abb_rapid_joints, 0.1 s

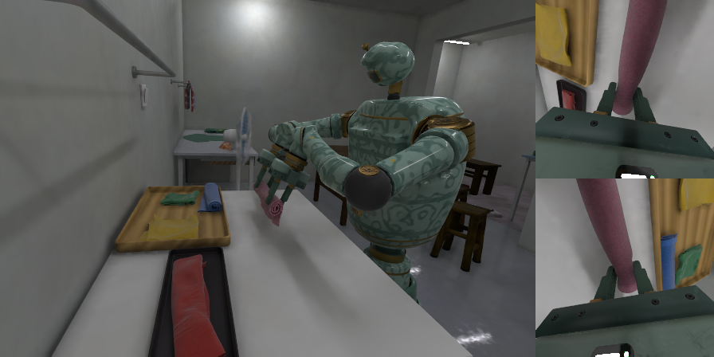R joints 84 33 -80 121 96 -117 33, 477 -100 98, 41 1 -91, 91 1 41, 30. L joints 80 24 -75 117 98 -127 39, 473 63 97, 40 -1 -92, -92 0 -40, 30. Torso joints 298. Base. Camera 686 835 386, -23 -94 -26, -97 22 6
T_ROB_R: MoveAbsJ [84.3,32.6,-79.9,121.0,95.6,-117.2,32.7], vmax, fine, tool0;
T_ROB_R: g_MoveTo 30.4;
T_ROB_L: MoveAbsJ [79.8,24.5,-75.3,117.4,98.3,-127.0,39.0], vmax, fine, tool0;
T_ROB_L: g_MoveTo 30.2;
Set_torso [298.3];
Set_base [0.0,0.0,0.0];

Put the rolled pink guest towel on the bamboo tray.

T_ROB_R: MoveAbsJ [84.2,32.6,-79.9,120.8,95.5,-117.1,32.5], vmax, fine, tool0;
T_ROB_R: g_MoveTo 30.1;
T_ROB_L: MoveAbsJ [79.6,24.4,-75.2,117.2,98.2,-126.9,38.7], vmax, fine, tool0;
T_ROB_L: g_MoveTo 30.1;
Set_base [2.4,0.1,0.0];
